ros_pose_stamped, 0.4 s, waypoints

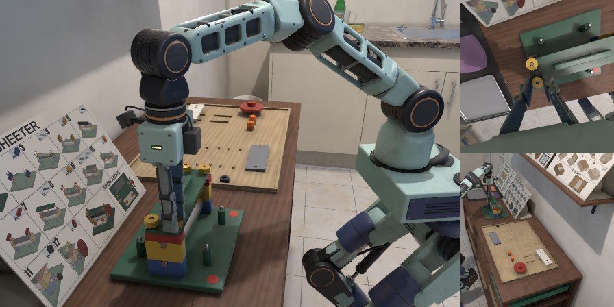R 596 277 149, 0 0 -100, -30 -95 0, 26. Base. Camera 552 863 548, -9 -90 -44, -100 10 -1
pose: {position: {x: 0.5956, y: 0.2770, z: 0.1495}, orientation: {x: -0.989, y: 0.151, z: -0.001, w: 0.001}}
gripper: {position: 0.0257}
base: {forward: 0.0000, left: 0.0000, turn_left: 0.000}

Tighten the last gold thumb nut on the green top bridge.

pose: {position: {x: 0.5959, y: 0.2777, z: 0.1483}, orientation: {x: -0.814, y: 0.581, z: -0.001, w: 0.006}}
gripper: {position: 0.0122}
base: {forward: -0.0001, left: -0.0003, turn_left: 0.000}
